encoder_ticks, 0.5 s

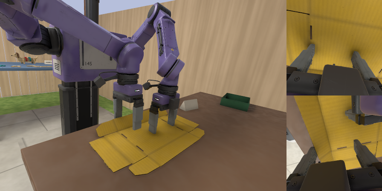R joints 116 30 58 111 -56 -76 7, 451 -84 43, 7 1 -100, 100 -6 7, 94. L joints 129 -7 28 86 -10 -54 51, 515 35 14, 1 0 -100, -7 -100 0, 94. Torso joints 657. Base. Camera 772 -368 254, -65 71 -27, 72 69 10
3372,2392,2711,3311,1412,1178,2133,94,3512,1963,2364,3032,1934,1437,2624,94,657,0,0,2048

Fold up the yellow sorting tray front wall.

3314,2343,2730,3134,1474,1132,2037,94,3493,1961,2362,3028,1926,1447,2611,94,657,0,0,2048
